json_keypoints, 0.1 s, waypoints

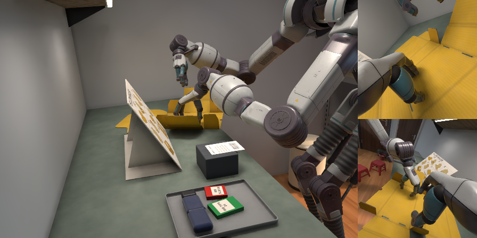R 667 -305 170, -10 19 -98, 27 95 15, 40, tips 20 17 145, 22 99 146, 9 55 93. L 661 -137 23, 0 -1 -100, -88 47 0, 62, tips 21 -17 153, 30 -99 155, 6 -99 154. Base. Camera 751 1184 489, -2 -95 -32, -100 5 -8
{"right": {"points": [678.4, -327.2, 287.4, 658.5, -333.0, 165.5, 674.8, -276.5, 174.6], "thumb": [19.9, 16.8, 145.0], "index": [22.0, 98.7, 146.1], "middle": [8.5, 54.6, 93.2]}, "left": {"points": [661.5, -136.6, 143.1, 625.3, -118.3, 22.9, 697.6, -156.5, 23.2], "thumb": [21.4, -16.9, 153.4], "index": [29.7, -98.8, 154.8], "middle": [5.8, -99.2, 154.5]}, "base": [0.0, 0.0, 0.000]}

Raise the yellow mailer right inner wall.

{"right": {"points": [721.4, -342.6, 283.0, 689.7, -358.1, 164.5, 705.7, -300.5, 167.8], "thumb": [21.9, 16.8, 145.0], "index": [21.5, 98.9, 146.3], "middle": [8.5, 54.6, 93.3]}, "left": {"points": [660.7, -136.8, 130.2, 624.8, -119.0, 10.1, 696.7, -156.2, 10.3], "thumb": [26.4, -17.3, 154.0], "index": [30.2, -100.4, 154.8], "middle": [5.8, -99.7, 154.7]}, "base": [-0.1, 0.1, 0.001]}
